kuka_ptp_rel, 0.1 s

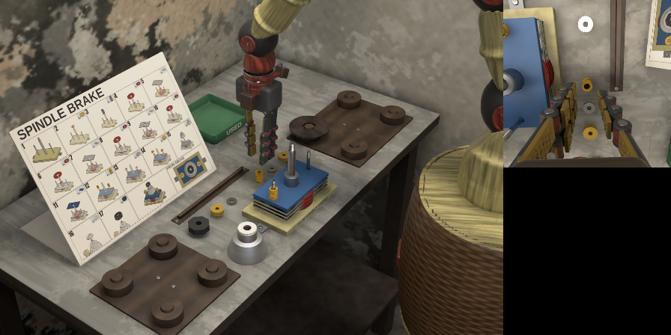R joints 20 17 37 92 1 34 -86, 535 -180 85, -1 1 -100, 91 -41 -1, 29. Torso joints 263. Base. Camera 223 1225 1072, 19 -79 -58, -97 -22 -1

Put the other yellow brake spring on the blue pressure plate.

PTP_REL {A1 -0.04, A2 0.61, A3 0.32, A4 -0.23, A5 0.01, A6 -0.70, A7 0.04}
